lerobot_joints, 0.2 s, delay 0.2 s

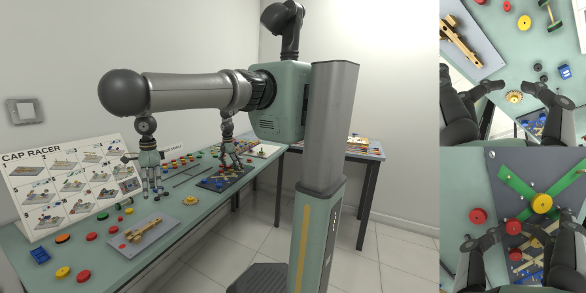R joints 93 20 -117 108 -64 -4 -16, 428 -73 25, -3 0 -100, -98 -21 3, 22, tips 0 -19 142, 23 85 143, 0 20 143, -23 90 140. L joints 114 90 -121 126 -84 -4 -80, 344 439 111, 0 -1 -100, 90 -43 0, 24, tips 0 22 129, 23 -102 129, 0 -20 131, -23 -102 129. Torso joints 742. Base. Camera -343 751 460, 69 -67 -27, -70 -71 -1
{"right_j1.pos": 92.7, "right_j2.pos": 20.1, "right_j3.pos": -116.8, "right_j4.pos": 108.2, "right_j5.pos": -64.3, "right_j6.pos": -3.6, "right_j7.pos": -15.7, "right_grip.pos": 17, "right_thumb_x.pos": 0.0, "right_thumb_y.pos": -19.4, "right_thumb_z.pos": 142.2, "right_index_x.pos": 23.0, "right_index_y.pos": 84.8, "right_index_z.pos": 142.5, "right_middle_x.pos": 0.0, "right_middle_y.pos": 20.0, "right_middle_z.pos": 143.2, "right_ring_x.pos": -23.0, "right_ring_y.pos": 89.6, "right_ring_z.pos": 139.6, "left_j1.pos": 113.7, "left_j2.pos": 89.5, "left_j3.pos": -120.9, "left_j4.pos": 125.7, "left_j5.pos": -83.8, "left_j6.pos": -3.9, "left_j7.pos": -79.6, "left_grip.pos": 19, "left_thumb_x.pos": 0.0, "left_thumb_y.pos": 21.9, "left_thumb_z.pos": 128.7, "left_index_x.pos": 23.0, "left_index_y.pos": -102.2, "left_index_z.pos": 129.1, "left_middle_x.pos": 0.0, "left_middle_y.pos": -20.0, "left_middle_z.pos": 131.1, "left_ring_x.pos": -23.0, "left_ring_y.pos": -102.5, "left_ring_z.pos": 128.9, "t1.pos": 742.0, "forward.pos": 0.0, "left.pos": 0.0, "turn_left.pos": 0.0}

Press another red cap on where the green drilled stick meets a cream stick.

{"right_j1.pos": 93.1, "right_j2.pos": 20.6, "right_j3.pos": -116.5, "right_j4.pos": 109.2, "right_j5.pos": -64.7, "right_j6.pos": -3.6, "right_j7.pos": -15.3, "right_grip.pos": 6, "right_thumb_x.pos": 0.0, "right_thumb_y.pos": 14.2, "right_thumb_z.pos": 122.8, "right_index_x.pos": 23.0, "right_index_y.pos": 84.7, "right_index_z.pos": 142.6, "right_middle_x.pos": 0.0, "right_middle_y.pos": -30.1, "right_middle_z.pos": 109.8, "right_ring_x.pos": -23.0, "right_ring_y.pos": 89.6, "right_ring_z.pos": 139.8, "left_j1.pos": 113.9, "left_j2.pos": 89.9, "left_j3.pos": -120.7, "left_j4.pos": 126.0, "left_j5.pos": -84.2, "left_j6.pos": -3.8, "left_j7.pos": -79.5, "left_grip.pos": 19, "left_thumb_x.pos": 0.0, "left_thumb_y.pos": 22.0, "left_thumb_z.pos": 128.8, "left_index_x.pos": 23.0, "left_index_y.pos": -101.6, "left_index_z.pos": 129.8, "left_middle_x.pos": 0.0, "left_middle_y.pos": -20.1, "left_middle_z.pos": 131.0, "left_ring_x.pos": -23.0, "left_ring_y.pos": -102.5, "left_ring_z.pos": 128.8, "t1.pos": 741.3, "forward.pos": 0.1, "left.pos": -0.1, "turn_left.pos": 0.0}
